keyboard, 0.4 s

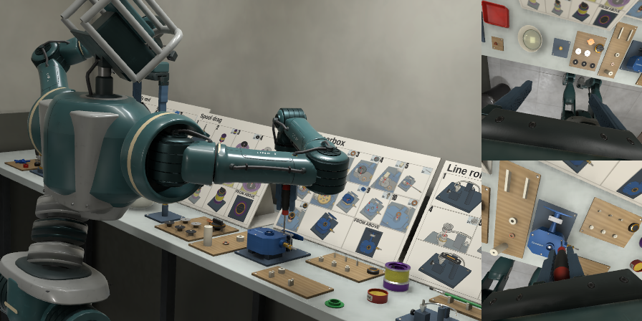R 134 479 1801, 1 100 1, 96 0 -27, 20. L -231 285 2044, 0 100 0, 64 0 -76, 110. Base. Camera 1416, 1 20 98, 100 -5 0

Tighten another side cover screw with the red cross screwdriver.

R> f2 x20
